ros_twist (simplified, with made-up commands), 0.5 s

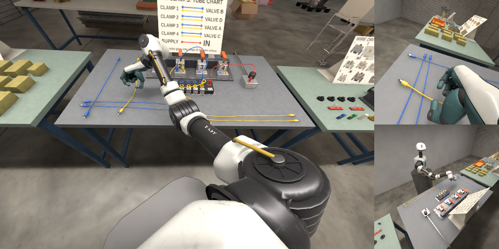R 660 -154 83, -13 34 -93, 71 69 15, 13, tips 17 27 106, 17 67 108, 6 43 74, -10 41 66, -21 39 60. Base. Camera 103 -49 503, 43 -38 -82, -59 -80 6

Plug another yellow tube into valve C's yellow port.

twist: {linear: {x: -0.020, y: 0.105, z: -0.080}, angular: {x: 0.08, y: 0.44, z: -0.14}}
gripper: {position: 0.013}
thumb: {thumb_x: 0.000, thumb_y: 0.000, thumb_z: 0.000}
index: {index_x: 0.000, index_y: 0.000, index_z: 0.000}
middle: {middle_x: 0.000, middle_y: 0.000, middle_z: 0.000}
ring: {ring_x: 0.000, ring_y: 0.000, ring_z: 0.000}
little: {little_x: 0.000, little_y: 0.000, little_z: 0.000}
cmd_vel: {linear: {x: 0.000, y: 0.000}, angular: {z: 0.000}}
